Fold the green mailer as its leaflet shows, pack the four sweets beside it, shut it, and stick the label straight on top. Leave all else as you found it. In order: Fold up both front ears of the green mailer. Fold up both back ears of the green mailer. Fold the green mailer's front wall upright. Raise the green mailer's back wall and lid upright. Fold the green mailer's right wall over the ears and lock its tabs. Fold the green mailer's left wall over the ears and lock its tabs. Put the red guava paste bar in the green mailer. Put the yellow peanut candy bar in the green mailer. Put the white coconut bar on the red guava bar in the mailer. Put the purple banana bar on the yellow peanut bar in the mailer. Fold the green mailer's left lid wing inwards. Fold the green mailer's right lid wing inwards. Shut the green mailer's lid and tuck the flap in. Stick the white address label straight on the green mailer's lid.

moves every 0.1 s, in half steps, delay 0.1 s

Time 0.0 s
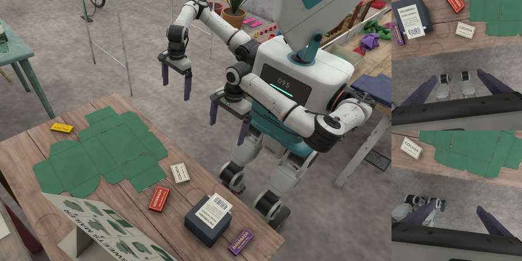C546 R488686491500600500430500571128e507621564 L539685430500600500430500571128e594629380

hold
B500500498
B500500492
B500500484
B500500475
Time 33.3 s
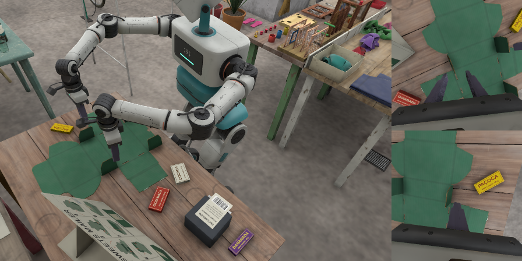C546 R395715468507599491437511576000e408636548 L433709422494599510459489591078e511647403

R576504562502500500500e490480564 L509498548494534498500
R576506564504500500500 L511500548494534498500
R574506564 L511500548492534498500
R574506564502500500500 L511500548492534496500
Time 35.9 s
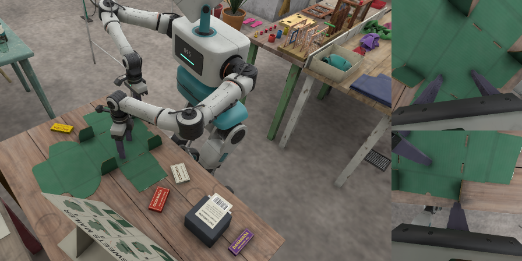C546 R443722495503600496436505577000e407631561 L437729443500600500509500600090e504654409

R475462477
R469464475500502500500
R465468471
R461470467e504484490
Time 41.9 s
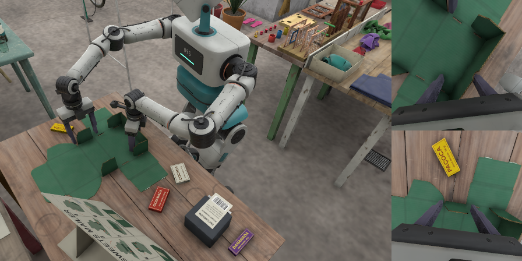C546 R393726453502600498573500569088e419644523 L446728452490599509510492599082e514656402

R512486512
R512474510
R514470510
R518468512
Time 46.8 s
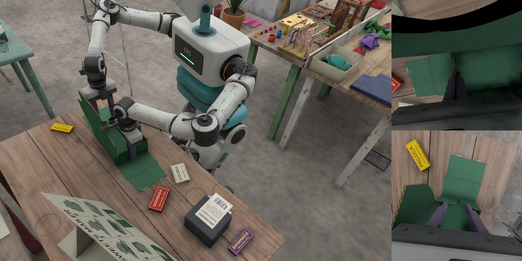C546 R412709471502600496567502574056e411624548 L447726430500600500437500577002e516652401

R479488525494464502500e493494542
R477504531494464500461
R475508531494466500500
R475508529492466500500
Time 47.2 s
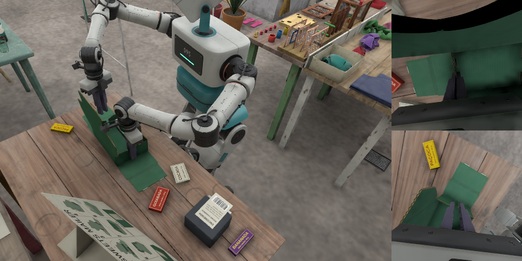C546 R408707477503600491545506589016e409625557 L447726430500600500437500577002e516652401

R475508531492466502500
R477508531494464502500
R477508531494464502500
R475508531494466502500
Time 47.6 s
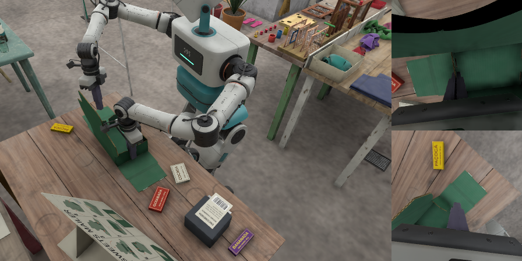C546 R403708484505599487520512597000e408629567 L447726430500600500437500577002e516652401

R475508531494466502500
R475508531494466502500
R475508531494466502500
R475508531494466500500 L500502500504500502500
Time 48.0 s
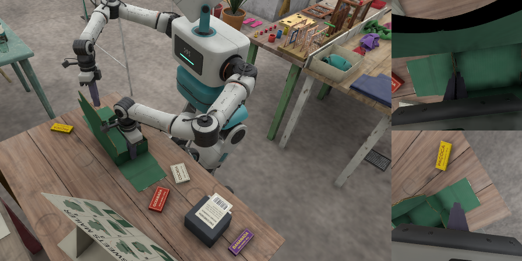C546 R397710491507598483495517598000e407633576 L447726430500600500437500577002e516652401

R477508531494464500500 L500502498506500504500
R477506531494464502500e503508528 L500502498508500506500
R477506531492466502500e503508526 L502500498508500506500
R475508531492466502500e503510524 L502500498508500506500
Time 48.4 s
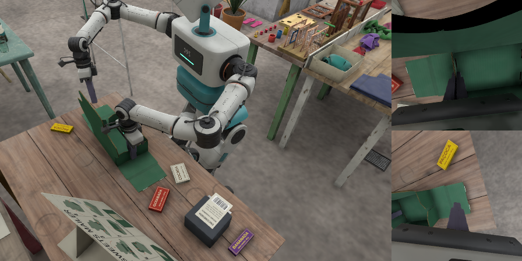C546 R392711498512597481469522592000e408635582 L447726430497600504437495577002e519653399

R475510531494466502500 L502500500508500506500
R477514531494466502500 L500500500
R479524529494466502500 L500500500
R483556522496476502500
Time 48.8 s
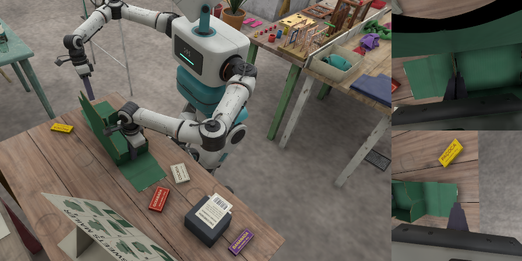C546 R387714505516596479446526580000e409639586 L447726430494599508437490577002e522654398

R494578508498488500500
R510554488
R523510471498498500500
R529470465494500496500
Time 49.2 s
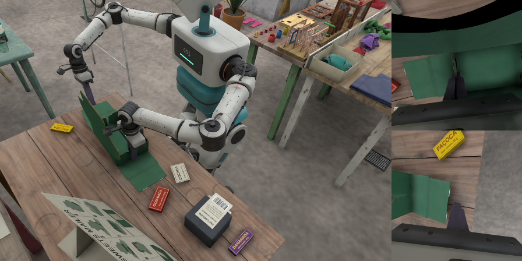C546 R387725505518596479439528574000e408643584 L447726430494600507437490577002e522654398

R527448469488500492540
R527442467482500486540 L498500504496500498500
R529448463478500481540e502494506 L494500506494500496500
R533462459478500481540 L492500508492500494500e476490511
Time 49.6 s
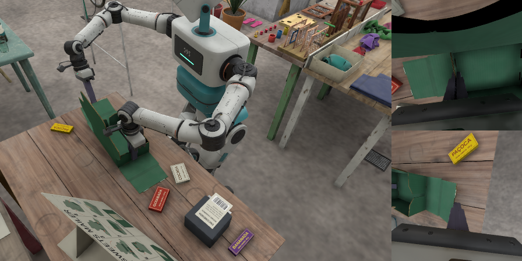C546 R393715498525592470442539571017e408642586 L448726429497600504437495577002e519653399

R537476457478500481540 L494502506494500494500e476486511
R541496453478500483524 L498508506496500496500
R543510449482500486500 L498514504500500500500
R550516441488500490500 L500516504
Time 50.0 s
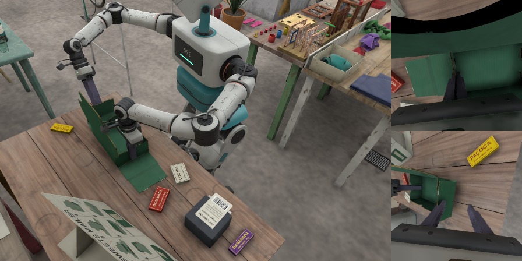C546 R401711489536582456448557564070e408645585 L447726430500600500437500577002e516651400

R550514437494500494500
R544506443502500502500 L500516502
R537496453508500506500e493478456
R535490457512500510500e495464452
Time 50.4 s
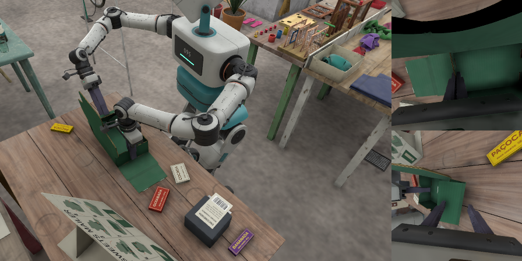C546 R411713476537581454449559562070e406645577 L447726430500600500437500577002e516651401

R533490459514500510476
R523494471514500510500
R510500482512500508500
R504502492
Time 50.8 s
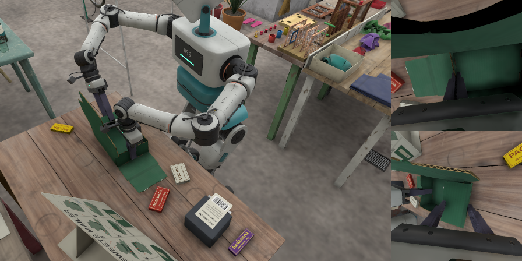C546 R417711469531587462445549568051e406639567 L447726430500600500437500577002e516651401

R500504496504500504500
R500512498512498510500
R500522498522498517500
R500530498525500521500
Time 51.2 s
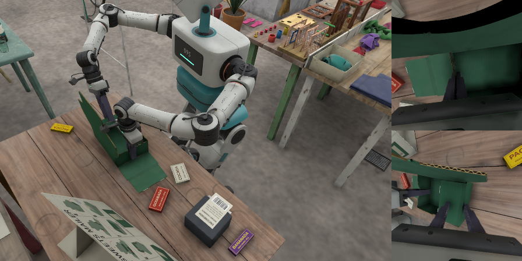C546 R417712468525592469442540571046e407636561 L447726430500600500437500577002e516651401

R500534498527500521494
R498536500525500521500
R496534502523500521500
R496522502516500512500
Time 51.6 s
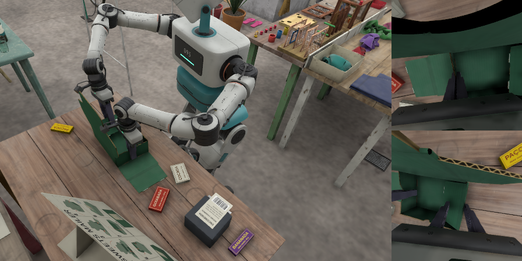C546 R417719468510599487437516576046e409632547 L447726430500600500437500577002e516651401

R496510502
hold
hold
hold
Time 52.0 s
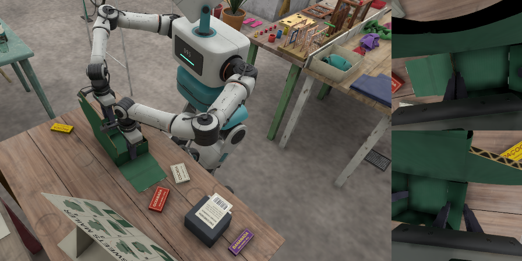C546 R417720469507599492437510577040e410632546 L447726430500600500437500577002e516651401

hold
R496514502504500504490
R494524506508500508490
R492530506510500508492
R496528502510500506500
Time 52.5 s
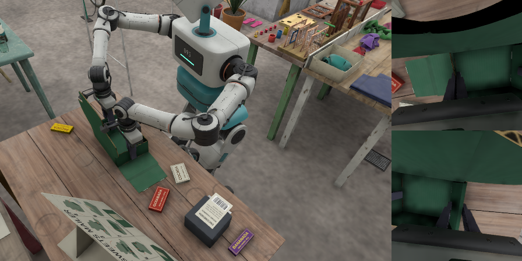C546 R416724470502600497437504577030e411632542 L447726430500600500437500577002e516651401

R494520500
R492508498502500502479
R490502502
R488498506
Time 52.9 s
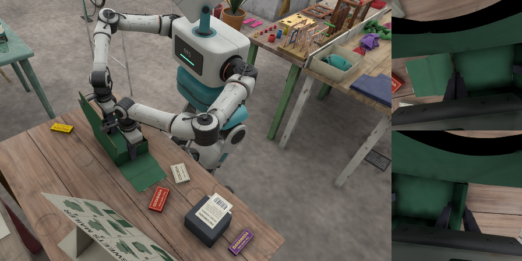C546 R415726469500600500437501577029e411633540 L447726430500600500437500577002e516651401

R486496512
R494498506500500500497
Re500490504
hold
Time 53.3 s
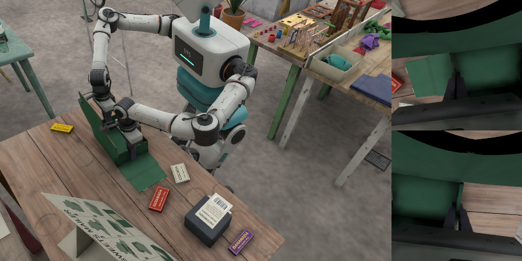C546 R414726471500600500437500577008e411632542 L447726430500600500437500577002e516651401

R496498502
hold
R496500500
R496510500500500500500
R498520498
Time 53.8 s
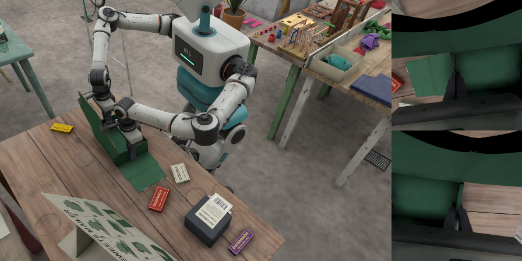C546 R414726471500600500437500577008e411632542 L447726430500600500437500577002e516651401

R498528498
R498534498
hold
hold
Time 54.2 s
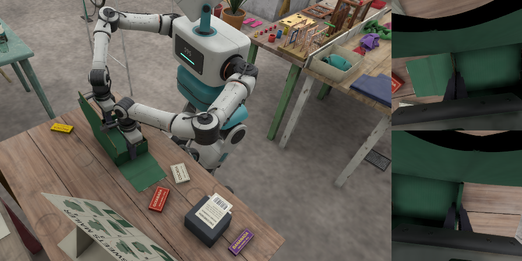C546 R414726471499600500437499577009e411633541 L447726430500600500437500577002e515651401

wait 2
R498532498
L502514502500500500523
L500506500
L500500500
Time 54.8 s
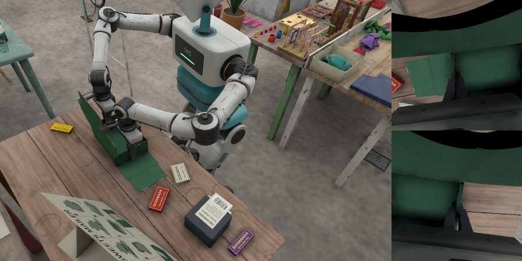C546 R413726471499600500437499577009e411633541 L447726430500600500437500577002e515651401

hold
L498486500502500502500
L496448498506500506500
L496414500512500510475
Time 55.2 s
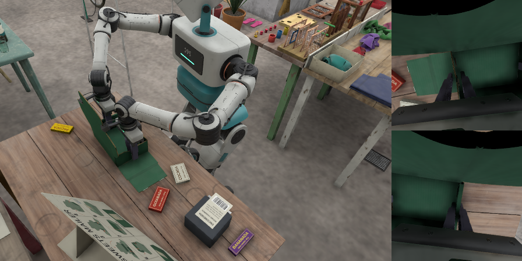C546 R413726471499600500437499577009e411632541 L447721430497600501437497577025e518649399

L492410512518500514500
L485430526522500519500
L477466545523500521500
L470492559525500523500
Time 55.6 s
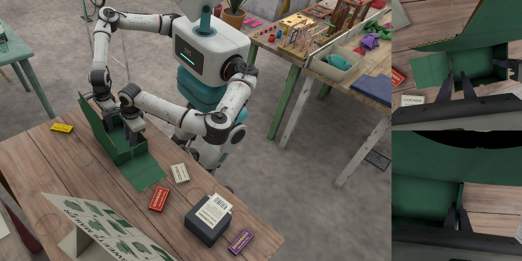C546 R413726471499600500437499577009e411633541 L445705436484597516438477575010e524646396

L466504565527500525500
L466504565529500527500
L468504565529500527500
L468504565527500525500
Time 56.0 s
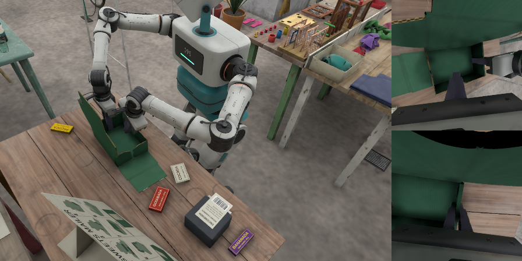C546 R413726471499600500437499577009e411633541 L439705451466587535445451568000e529654395

L468504565527500525500
L468502565529500527500
L468504565527500527500
L464504567525500523500
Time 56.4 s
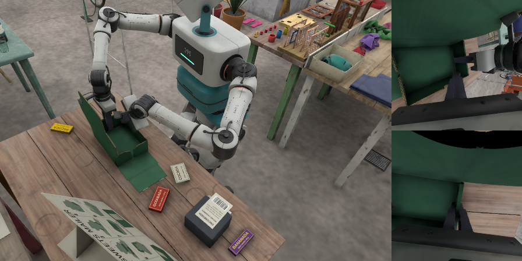C546 R413726471499600500437499577009e411633541 L432706466450570551457429556000e532664396

L450506575520502517500
L446514571512500510500
R498536498 L465522543
R498540498 L486528514502500502500e490508508
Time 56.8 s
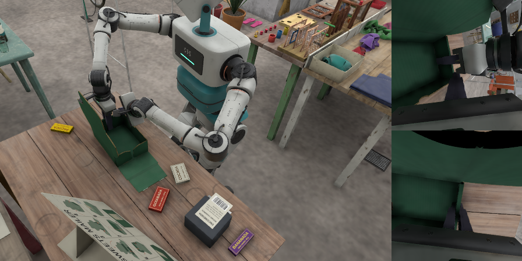C546 R413727471499600500437499577009e411633541 L424708480445560557464421549000e524671401

L494532502
R498538498500500498508 L494534500
L494542500
L494546500
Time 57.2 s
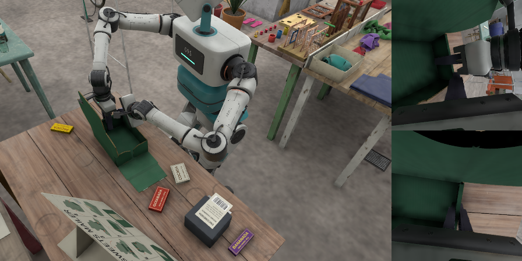C546 R413727471499600499437500577009e411633541 L423710481443558559467419547000e525672401

L494546500
R500532498
hold
hold
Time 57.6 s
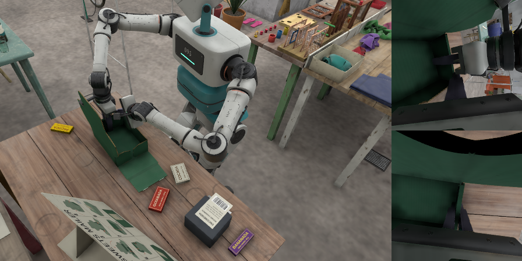C546 R413729471499600499437501577009e411634541 L423710481443557560467418546000e525673401

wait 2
R500520500 L494552500
R500522500 L494560500
L494562500
hold
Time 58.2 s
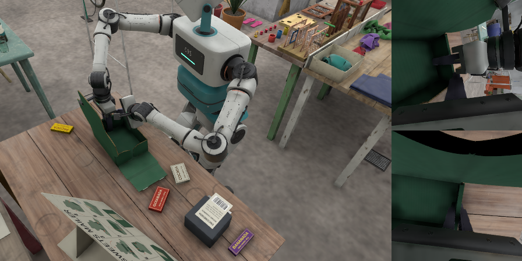C546 R413729471500600498437501577009e410634542 L423710481442556560468417546000e525674401

hold
R502522500504500500504
hold
hold
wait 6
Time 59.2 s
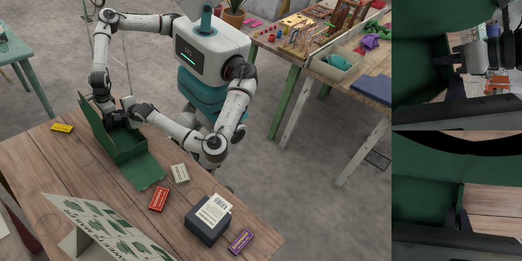C546 R413729471500600498436501577009e410634542 L423710481442555560468417546000e525674401

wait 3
R500516500504500500515 L496548498
R498502498 L500528494
R498494498 L506504486
R500488496 L517482474
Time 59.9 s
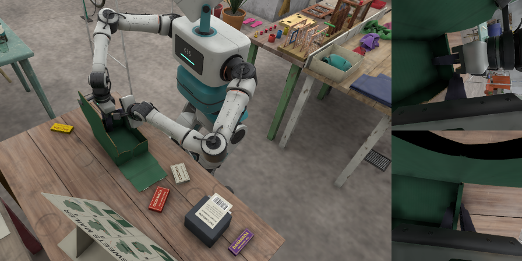C546 R413729471500600499436500577024e411634541 L423709480444558559466419547000e525672401

R500486498 L519472474
L510480486
L502498496498500498500
hold
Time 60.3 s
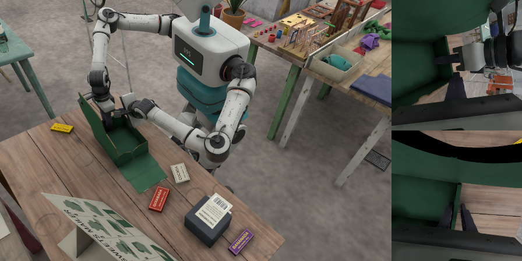C546 R413727471500600500436500577024e411633541 L425706477445560558464420548000e527669399

L500502500
R500502500
hold
R502504502
hold
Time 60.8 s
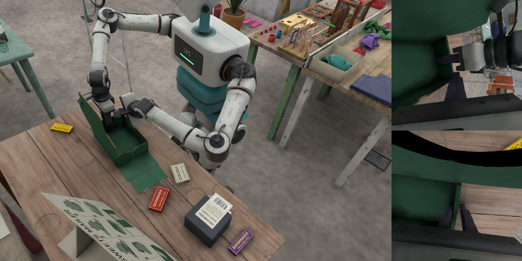C546 R413727471500600500436500577024e411633541 L425706477445560558464420548000e527669399

hold
hold
R502502494500500500483 L523494467498500498500
R504502490 L546488431496500496500
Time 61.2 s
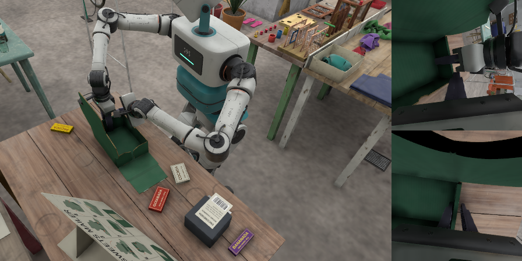C546 R413727471500600500436500577024e411633541 L427705474445561557463421549000e529668398

R506500490 L550488413490500490500
L542496411484500484500
L538498409481502479500
L538500409481502479500
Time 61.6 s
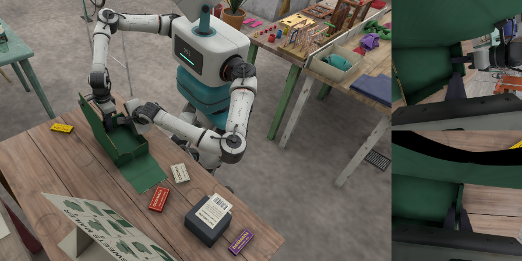C546 R414727469500600500436500577009e411633540 L437703455452572551456430557000e539662393

L538500409479502479500
R498502504 L538500409479502477500
R495502520 L540502411479500477500e508466494
R493502538 L544506413481500479500e514468494
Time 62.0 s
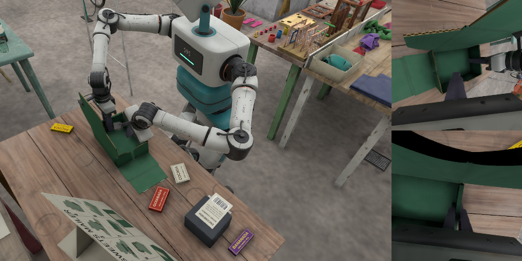C546 R413727471500600500436500577009e411633542 L446703435465585539447448567000e542655392

R489502550 L556514425482502482500
R489502554 L566524434484502484500
R489502552502502500500 L572530440486500488500
R491502544 L576532444488500488500
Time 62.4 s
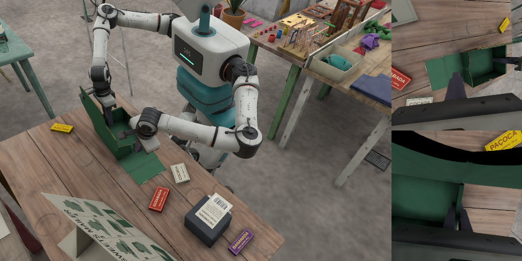C546 R411727482500600500437500578009e408632552 L459708419475593529442462572000e550652391

R495502526 L576532444488500488500
L569530448488500488500
L543520467492500492500
hold
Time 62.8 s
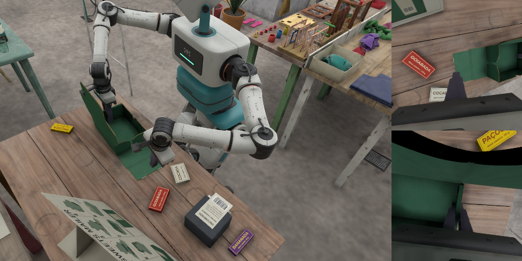C546 R411727485500600500437500578009e408631555 L473713409482596522440472575000e560652391

L500500500
hold
L500502500
R500504500 L500512500
R500506500500500498500 L500524500
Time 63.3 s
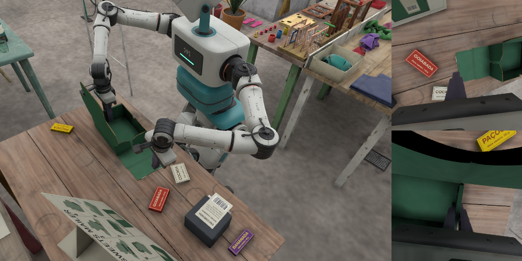C546 R411727485499600500437500578009e408631555 L473714409483596521440473575000e560653391

R500504500496500496500 L500528500
R498504500494500494500 L500530500
R498504500494500494500 L500530500
R498502500494500494500 L500528500
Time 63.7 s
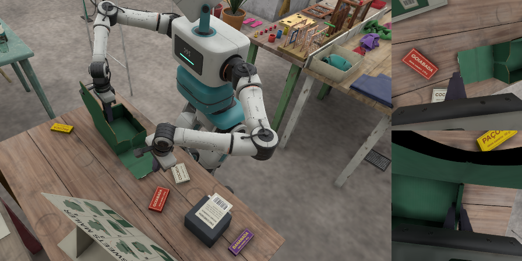C546 R410727485502600497437504578009e407632558 L473720409483596521440473575000e560655391

R498502502492500494500e498502518 L500528500
R498502500492500494500 L498526504
R500502500496500496500 L488514518
R500502500 L475496531
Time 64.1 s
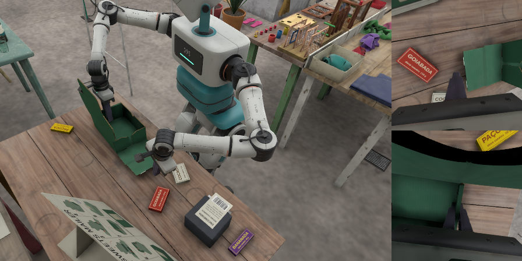C546 R410727486506600492437510577009e407633561 L473725410483596521439473575000e559656391

L471468533506500504500
L473448531512500510540e496484498
R504502496504500502500 L471442533518500516540
R506502494508500504500 L469448537522500519540
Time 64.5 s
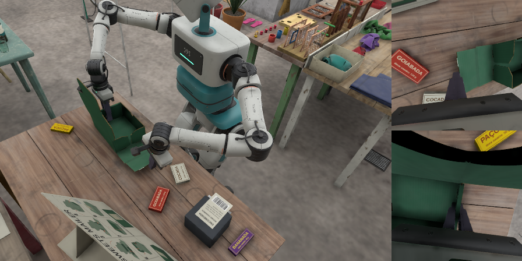C546 R410727486505600493438508578009e407632560 L468718416478594526441466573000e557654391

R506502492508500506500 L467464539524500519540
R506504494508498504500 L465478543524500519540
R504510494504498502500 L461496549522500517534
R504516496 L457510553520500515500
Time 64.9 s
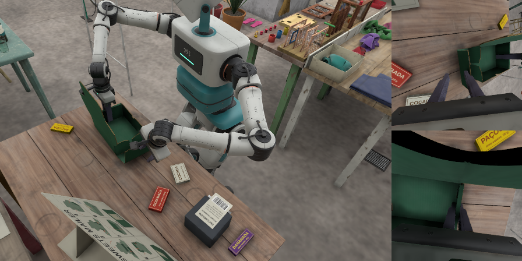C546 R410727486499600500437499578009e408631555 L461711425466585541447447566065e558657391

R504518498 L452516559514500510500
L448514561
L453504555498500498500
L461496545492500494500e438488502
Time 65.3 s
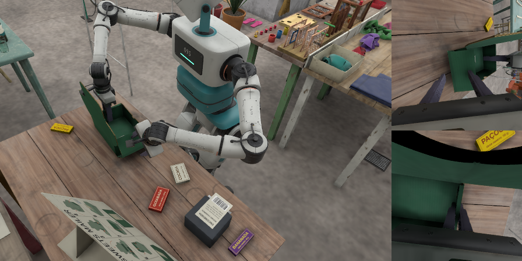C546 R410727486499600500437499578009e408631555 L451713438462579547450439562070e548660392

L465490541486500490500
L465490539486500488476
L473496529488500490500
L486502516490500492500
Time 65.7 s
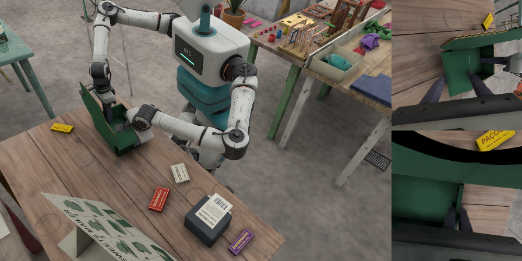C546 R410727486499600500437499578009e408631554 L443711447468586540446449567070e534656394

L494502506494500494500
L496502500496500496500
L494510502488500492500
L494520502478500483500
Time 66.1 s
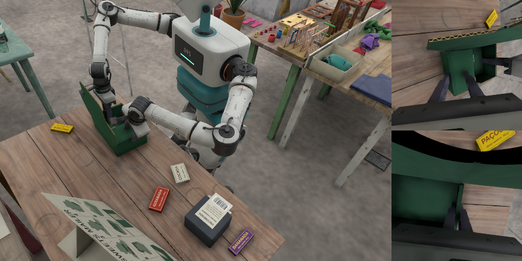C546 R410727486499600500437499578009e408631555 L443712448472590535443455569046e529654395

L494528504475500479500
L496534504475500479493
L498540502477500479500
L500538498478500481500
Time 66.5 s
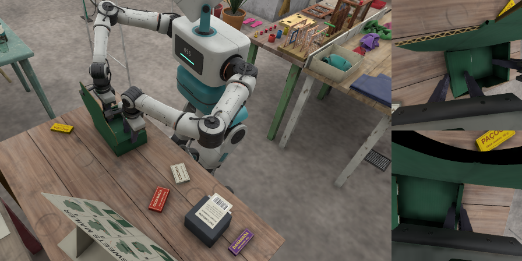C546 R410727486499600500437499578009e408631554 L442716448487598516438479576046e515650401

L500528498486500490500
hold
L496508502502500500500
hold
